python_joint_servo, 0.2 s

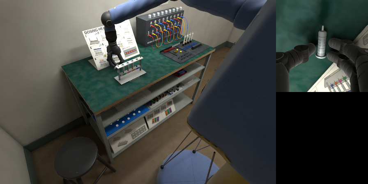R joints 98 9 -117 73 -71 11 131, 895 0 825, 3 -8 -100, 91 41 -1, 24, tips 0 -25 177, 15 22 178, -15 22 178. Torso joints 668. Base. Camera 25 554 1474, 54 -49 -68, -67 -74 -1
arm.servo_j([1.706, 0.152, -2.041, 1.270, -1.235, 0.194, 2.278])
arm.gripper.move(0.024)
arm.move_thumb(0.000, -0.025, 0.177)
arm.move_index(0.015, 0.022, 0.178)
arm.move_middle(-0.015, 0.022, 0.178)
torso.move(0.668)
base.move(0.000, 0.000, 0.000)

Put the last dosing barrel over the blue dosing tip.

arm.servo_j([1.703, 0.152, -2.042, 1.269, -1.234, 0.193, 2.277])
arm.gripper.move(0.025)
arm.move_index(0.015, 0.023, 0.178)
arm.move_middle(-0.015, 0.023, 0.178)
